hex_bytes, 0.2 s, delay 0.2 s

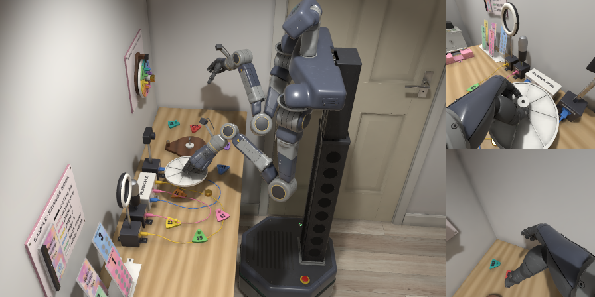R -57 1044 1890, -64 77 -1, -1 0 100, 96, tips 15 -12 123, 21 106 124, 4 106 125, -13 107 122, -28 104 102. L -141 1208 1419, -53 80 29, 48 0 88, 9, tips 15 -30 124, 15 -65 125, 7 -45 63, -10 -42 56, -22 -42 51. Base. Camera 2148, 0 62 79, 100 -1 0

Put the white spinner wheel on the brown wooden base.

8008008008008008000008008008008008008008008008008008008008008008009399DA8D36FE806941FFF800800800800800800800800800800800800800800800800800800
